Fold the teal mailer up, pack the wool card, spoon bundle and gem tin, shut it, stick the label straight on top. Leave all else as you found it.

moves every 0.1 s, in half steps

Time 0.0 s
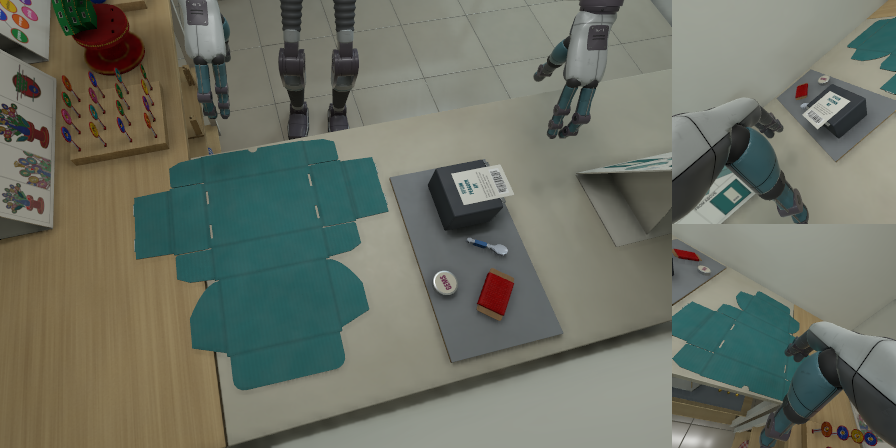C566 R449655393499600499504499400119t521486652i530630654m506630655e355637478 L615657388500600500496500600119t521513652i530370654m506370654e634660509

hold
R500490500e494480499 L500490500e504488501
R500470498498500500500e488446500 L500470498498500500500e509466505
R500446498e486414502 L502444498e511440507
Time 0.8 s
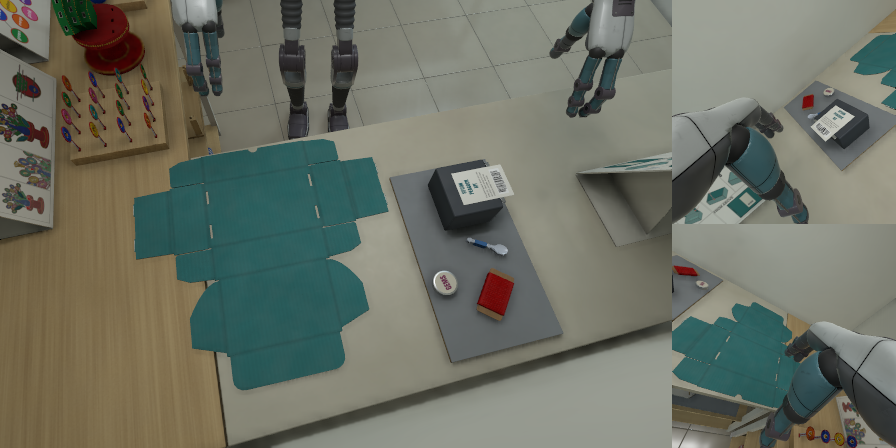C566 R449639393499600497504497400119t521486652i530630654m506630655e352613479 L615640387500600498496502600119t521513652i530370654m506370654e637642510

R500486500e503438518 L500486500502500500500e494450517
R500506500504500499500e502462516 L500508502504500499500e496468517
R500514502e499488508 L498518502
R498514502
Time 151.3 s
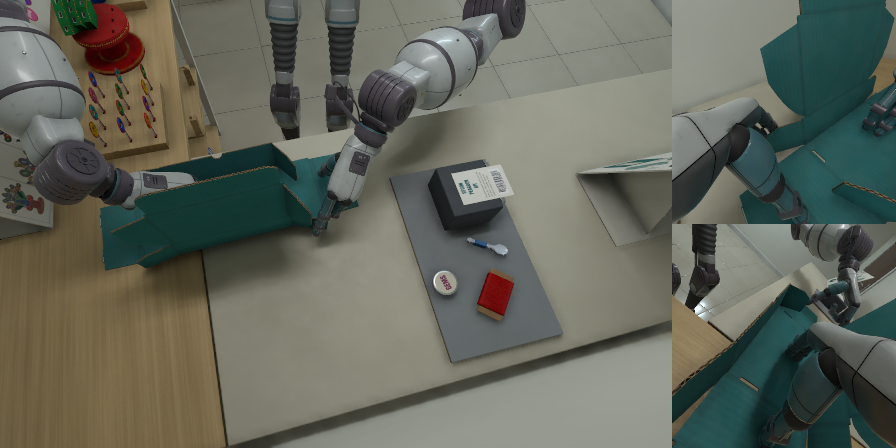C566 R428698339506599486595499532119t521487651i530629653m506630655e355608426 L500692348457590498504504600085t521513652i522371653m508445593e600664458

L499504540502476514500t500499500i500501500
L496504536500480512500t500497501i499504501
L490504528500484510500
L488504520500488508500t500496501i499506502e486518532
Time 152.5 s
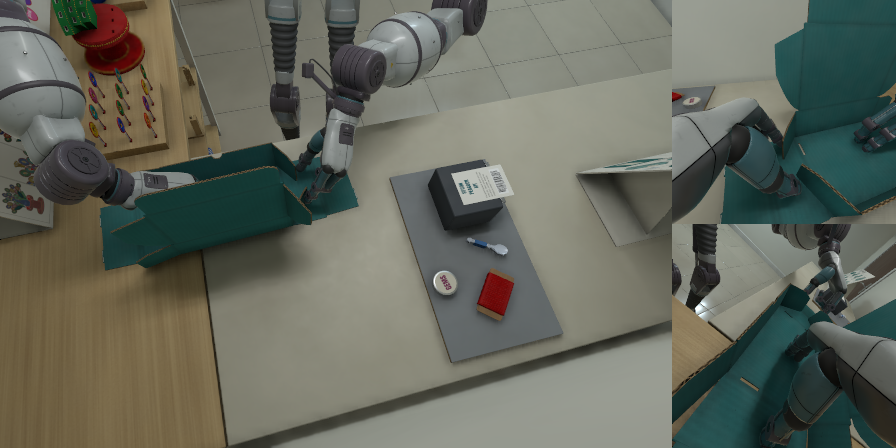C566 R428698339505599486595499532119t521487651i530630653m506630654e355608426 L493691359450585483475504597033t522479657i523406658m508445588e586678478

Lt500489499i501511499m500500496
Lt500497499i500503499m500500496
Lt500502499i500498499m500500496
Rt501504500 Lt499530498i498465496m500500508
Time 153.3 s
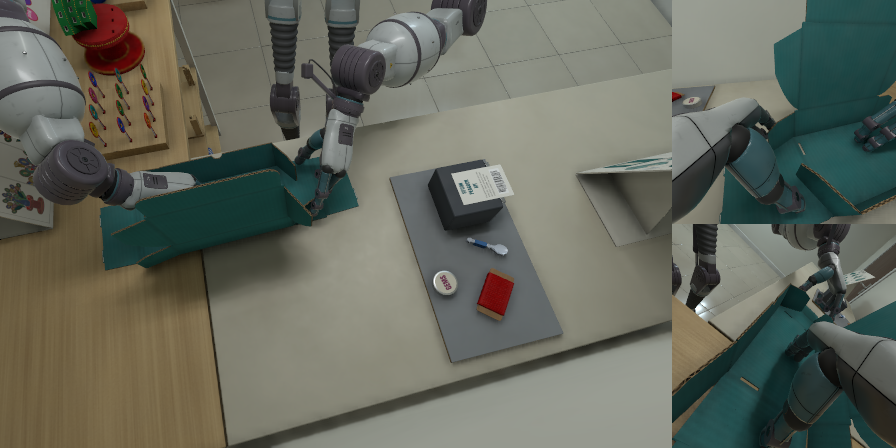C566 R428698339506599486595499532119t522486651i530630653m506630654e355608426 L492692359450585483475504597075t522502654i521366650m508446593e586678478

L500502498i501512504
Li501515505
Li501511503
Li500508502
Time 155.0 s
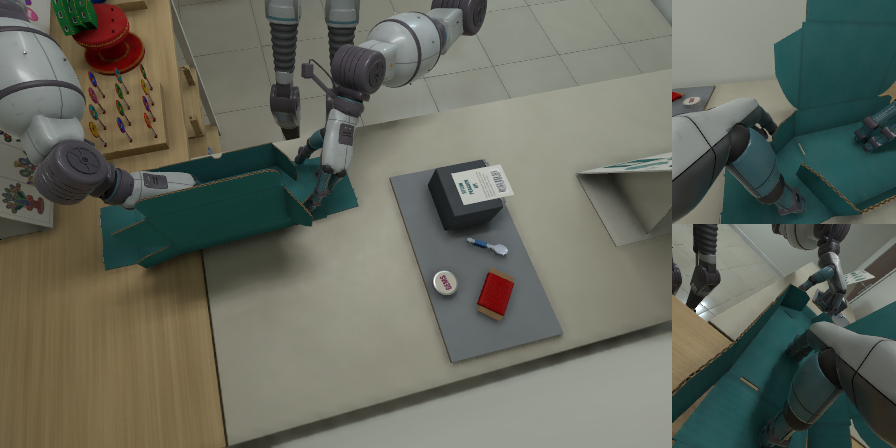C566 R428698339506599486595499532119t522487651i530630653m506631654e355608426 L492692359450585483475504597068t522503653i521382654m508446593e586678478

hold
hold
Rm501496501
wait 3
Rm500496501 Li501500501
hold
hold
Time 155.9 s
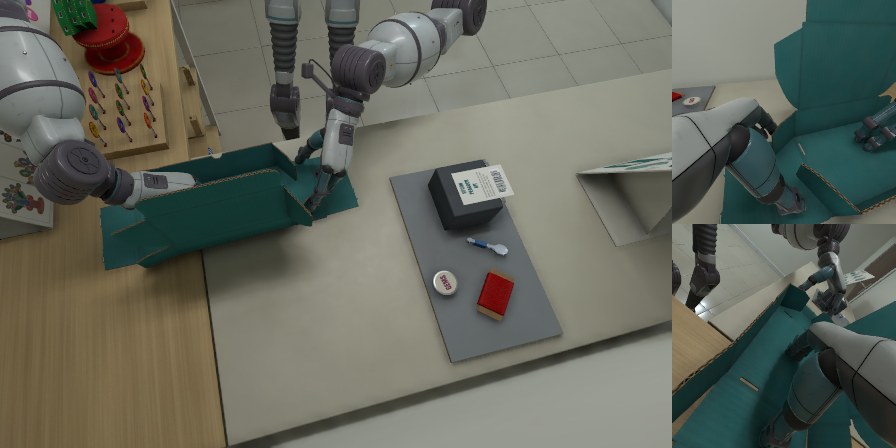C566 R428698339506599486595499532119t522487651i530630653m506630654e355608426 L492692359450585483475504597069t522503653i522381655m508446593e586678478

Li500501500
Li500502500
hold
hold
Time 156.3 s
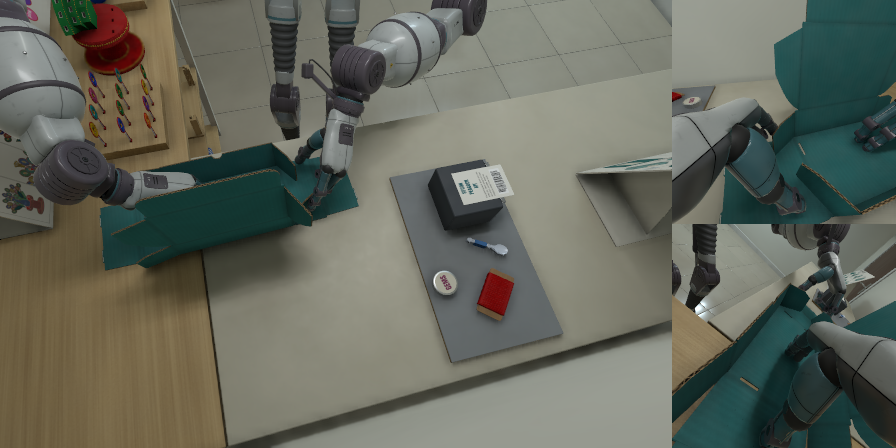C566 R428698339506599486595499532119t522487651i530630653m506630654e355608426 L492692359450585483475504597068t522503653i522382655m508446593e586678478

hold
hold
hold
hold
Li499501500
hold
hold
hold
hold
hold
Li501500500
hold
hold
Rt500506501
hold
Rm500497501
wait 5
Rm500496502
hold
hold
hold
hold
Rm500496501
hold
hold
hold
Rm500496500
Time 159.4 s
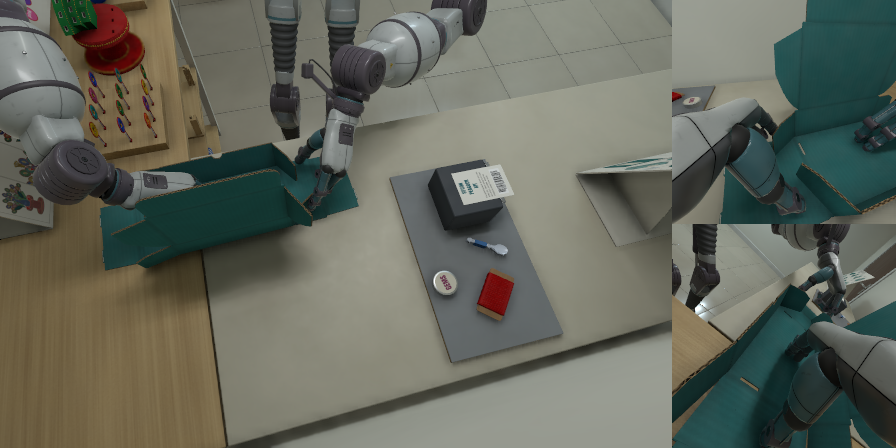C566 R428698339506599486595499532119t521487651i530630653m506630655e355608426 L492692359450585483475504597068t522503653i521382655m508446593e586678478

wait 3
Rt501506501
hold
Rt501506502m500496502 Li500500499
hold
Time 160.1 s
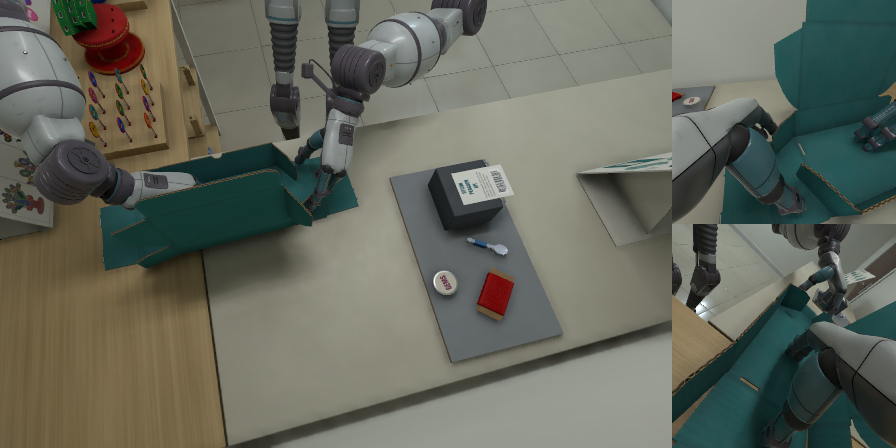C566 R428698339506599486595499532119t521486651i530630653m506630654e355607426 L492692359450585483475504597068t522503653i521382654m508446593e586678478

hold
hold
Li500500501
Rt501506501
hold
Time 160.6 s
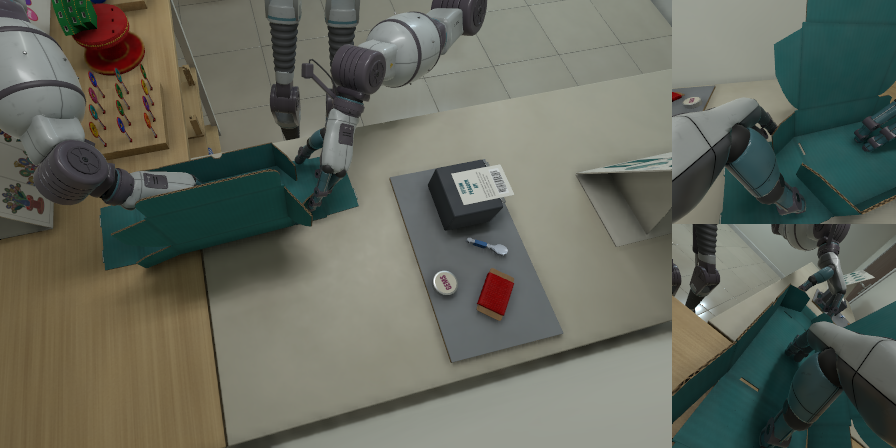C566 R428698339506599487595499532119t521486651i530629653m506630655e355608426 L492692359450585483475504597069t522503653i521381654m508446593e586678478

Rm500497501
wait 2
Li500501501
hold
Li500502500
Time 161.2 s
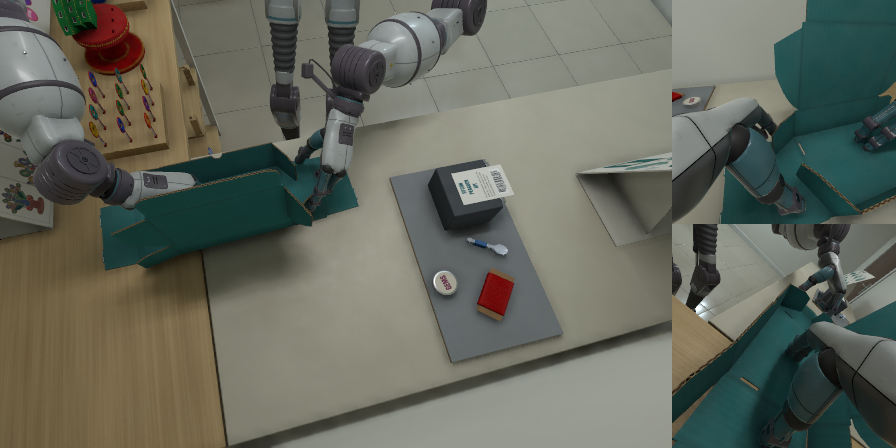C566 R428698339506599486595499532119t522487651i530629653m506631655e355608426 L492692359450585483475504597069t522503653i521381655m508446593e586678478

hold
hold
hold
hold
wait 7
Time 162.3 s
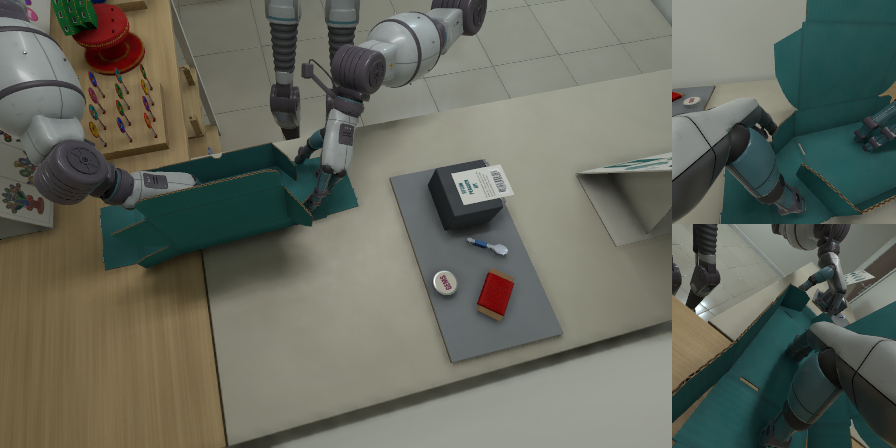C566 R428698339506599486595499532119t521487651i530629653m506630655e355608426 L492692359450585483475504597068t522503653i521382655m508446593e586678478

L490504498502492500500t500499500
L480506496504484500500t499496500
L472508496506480500500
Rm500497500 L470510496506482500500t500496500
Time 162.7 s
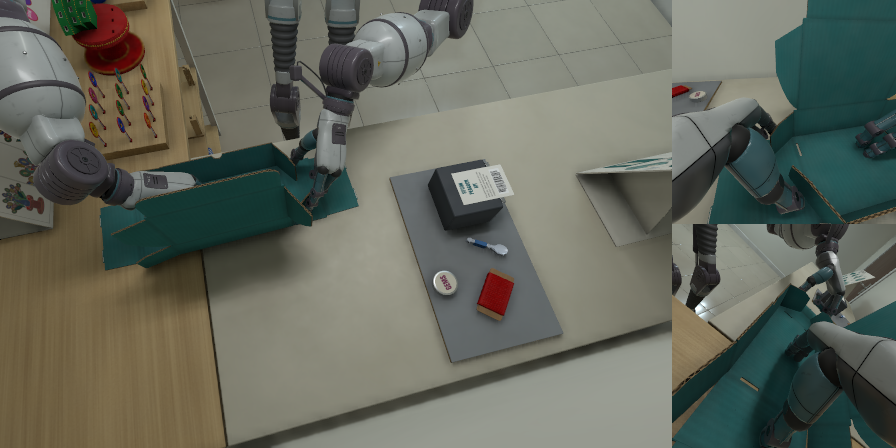C566 R428698339506599486595499532119t521487651i530629653m506630655e355608426 L489693358451585480465501594065t521499653i521382655m508446593e578681479

L466510494504488498500t500496500
Rt502506501 L460512489504496496500t500496500e460506479
L452512485504508492500t500496500
Rm501496501 L444514483504518488500t501496500i501506501
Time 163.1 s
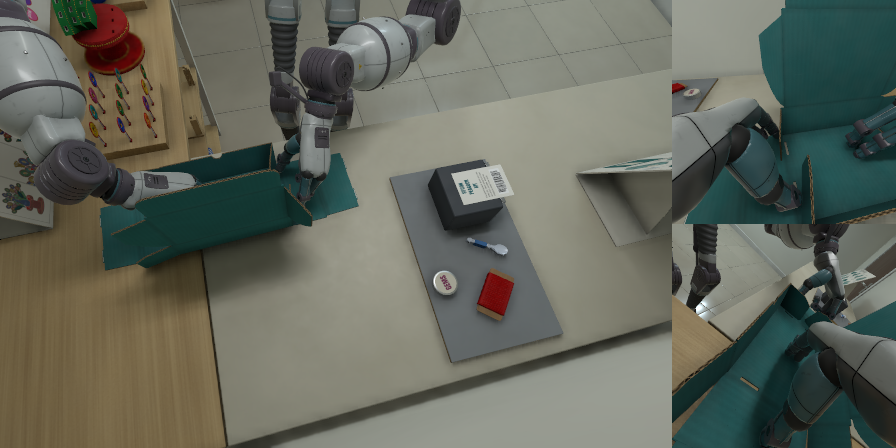C566 R428698339505599486595500532119t522487651i530630653m506631654e355607426 L481694356454587483465500594060t520495653i520382654m508446593e570682475

L440514481504516484500t502484500i502519501m500500497
Rm500496502 L436512481506508480500t503472498i504532500m500501496e449494441
Rm500496502 L436508483506502480500t502477499e455486431
L444508485506500480500t501490499i501512498m500500497e471478424
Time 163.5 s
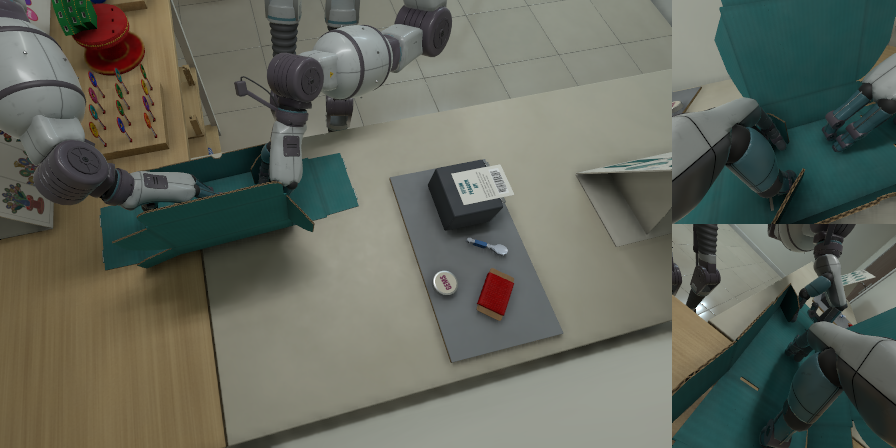C566 R428698339505599486595499532119t522487651i530630653m506631654e355607426 L469697353465593488469500595019t522469652i524413655m508446589e562681463

L458506487504500484500t500506501i499496500m500500499e483476432
L472504490504502486500t499515501i498487501m500500503e487482448
L478502490504502488500t499522501i498479501m500500505e483486462
L480502492502500490500t500524500i499478500
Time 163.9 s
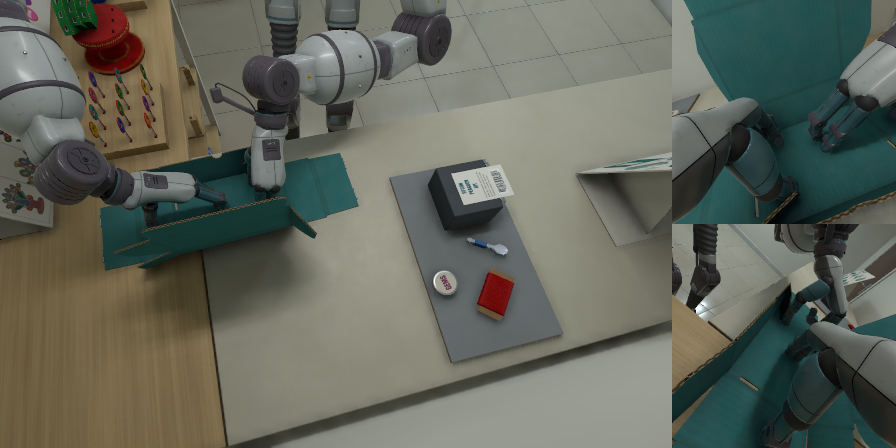C566 R428698339506599486595499532119t522487651i530630653m506630654e355608426 L464697351474596491470501595043t521485654i521397655m508446592e559677452

L484500494502500494500t501525499i500477498
Lt501521498i500481498
Lt501515498i500486498
L500502500500500500500
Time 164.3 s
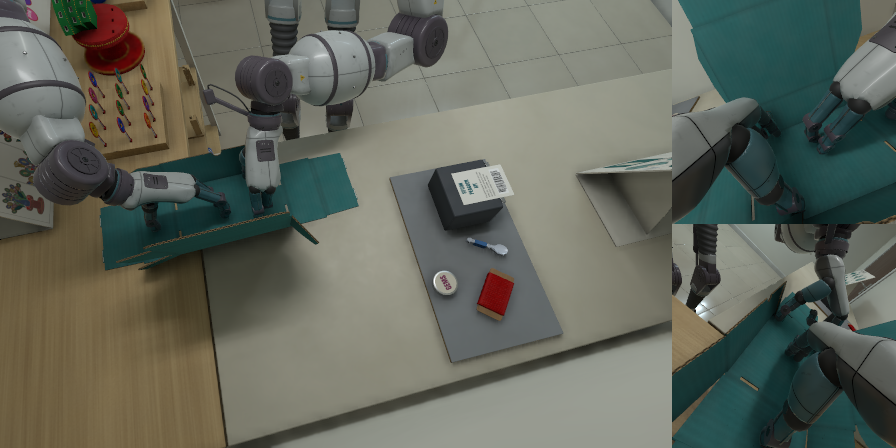C566 R428698339506599486595499532119t522487651i530630653m506630654e355607426 L463697351476597491470501595070t522503653i522378654m508446593e556676450

L500504500t500505499i500498500
Lt500496500i500507501m500500499
Lt500489501i500513502m500500496
Lt500483501i501519502
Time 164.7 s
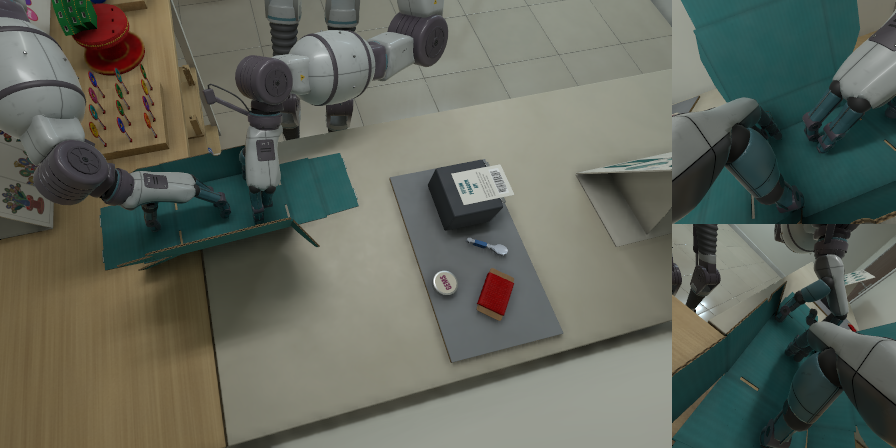C566 R428698339506599486595499532119t522487651i530630653m506630654e355607426 L463697351476597491470501595058t522496654i522388656m508446590e556676450

Lm500500496
Lt500497500i500504500m500500496
Lt499505500i499495499m500500496
Lt499508500i499492499m500500496
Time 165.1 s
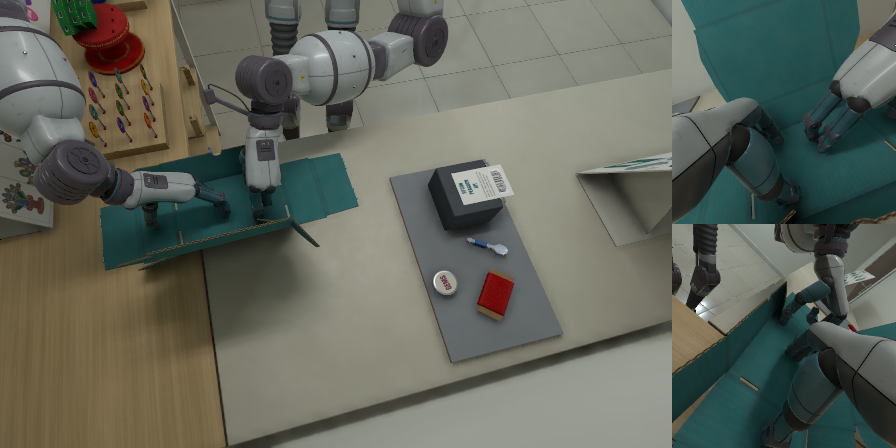C566 R428698339506599486595499532119t522487651i530630653m506630654e355607426 L463697351476597491470501595049t522489654i522394656m508446585e556676450

Lt499507499i499493499m500500496
Lt500506499i500494499m500499498
Lt500505500i500495500m500499500
Lt500505500i500496500m500500503
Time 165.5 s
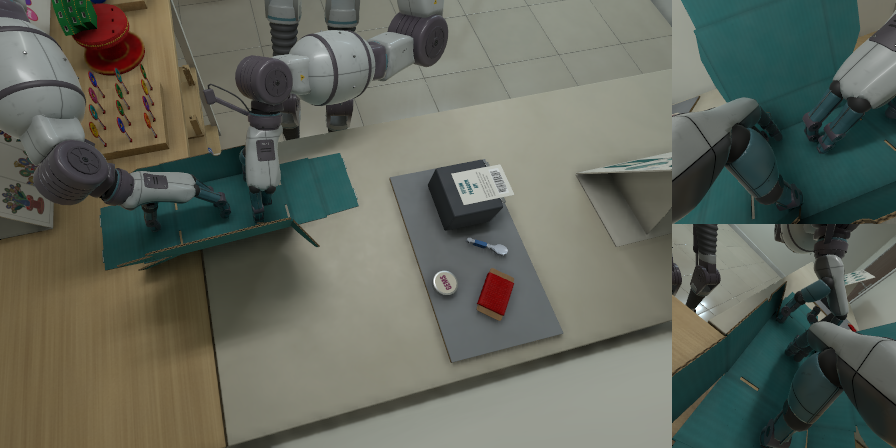C566 R428698339506599486595499532119t522487651i530630653m506630654e355607426 L463697351476597491470501595059t521496654i522387655m508445583e556676450

Li500497500m500500504
Lm500501504
Lt500502499i500498499m500500503
Lm500500503
Lt500502500
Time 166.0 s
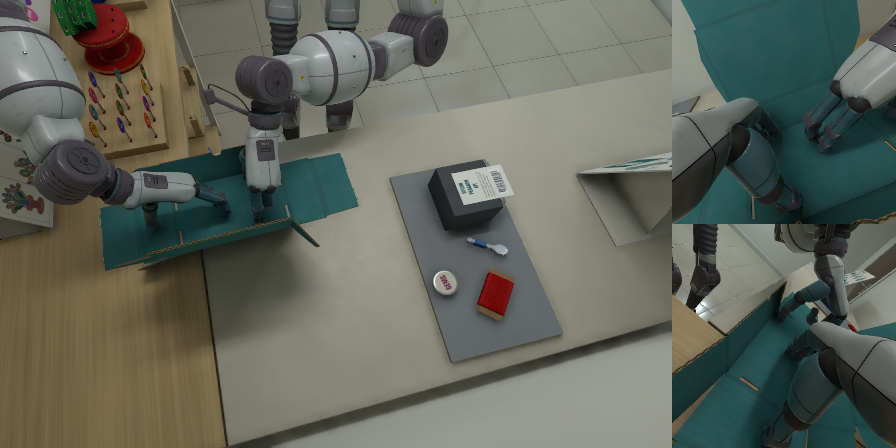C566 R428698339506599486595499532119t522487651i530630653m506630654e355607426 L463697351476597491470501595062t521498653i522386655m508446588e556676450

Rt502505501 Li500498500m500500502
hold
Lm500500501
Lm500500501
hold
Lm500500501
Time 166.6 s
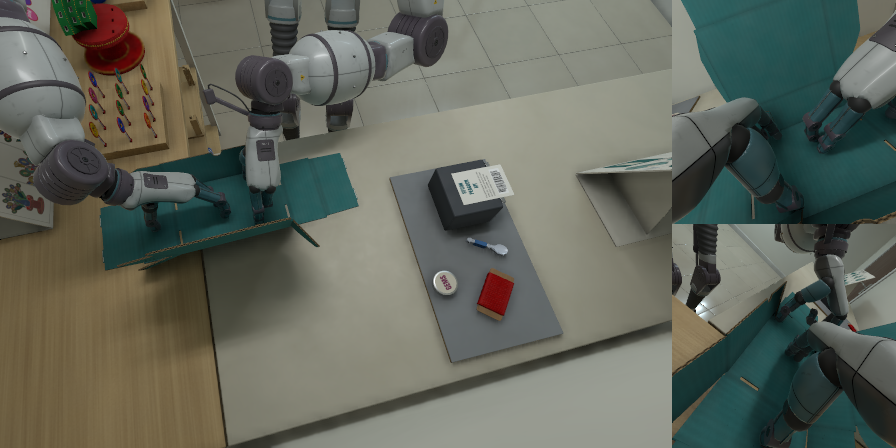C566 R428698339506599486595499532119t522487650i530630653m506630654e355607426 L463697351476597491470501595063t521499654i522385655m508446591e556676450

hold
hold
Rt503505501
hold
hold
hold
hold
hold
Rm500495501
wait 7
Rt503505502
hold
hold
hold
hold
Rm499497502
hold
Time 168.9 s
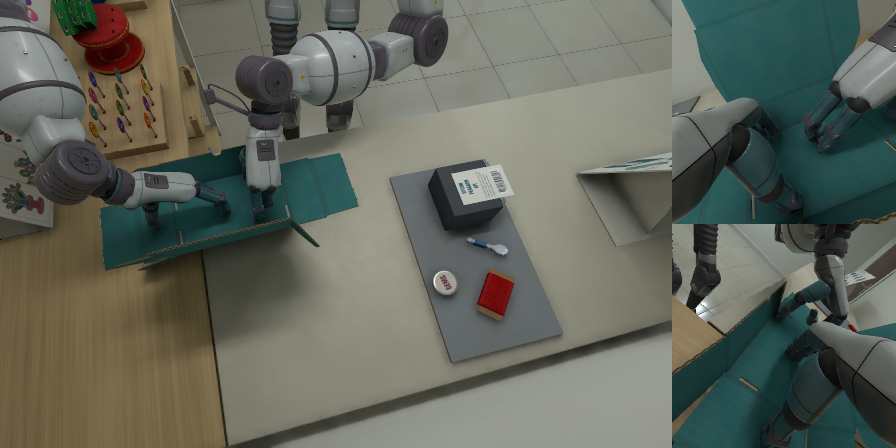C566 R429698339506599486595499532119t522487651i530629653m506629654e355608426 L463697351476597491470501595063t521499654i522385655m508446591e556676450

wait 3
Rm500498501
hold
hold
Rm500498500
hold
Rt504505501
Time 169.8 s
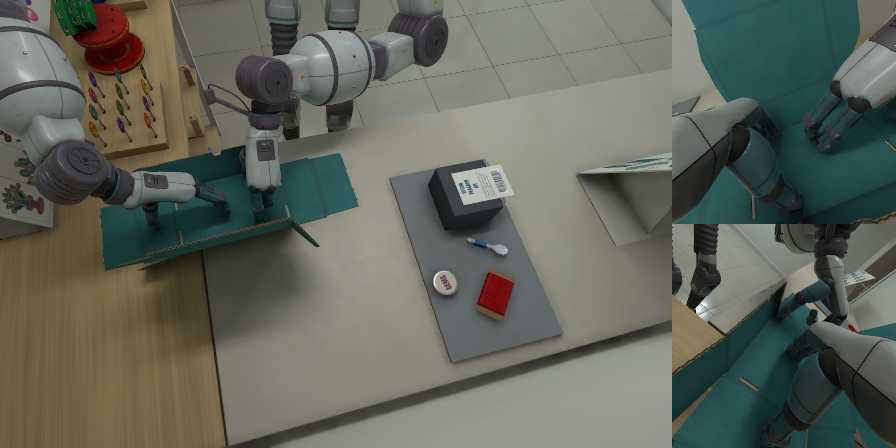C566 R428698339506599486595499532119t522487651i530629653m506630654e355608426 L463697351476597491470501595064t521499654i522385655m508446591e556676450

hold
Rm500498501
Rm500498501
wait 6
Ri500499500
Ri500497500
Ri500496501
Ri500493502
Ri500492503
